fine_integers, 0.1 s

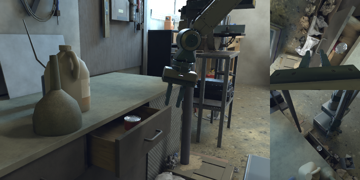R 489 279 206, 18 5 -98, 86 48 18, 29. Camera 210 1006 434, 50 -83 -23, -86 -52 1
48917,27881,20631,15206,25930,2033,2928

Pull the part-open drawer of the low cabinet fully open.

50818,27349,17712,17206,24402,2309,2528
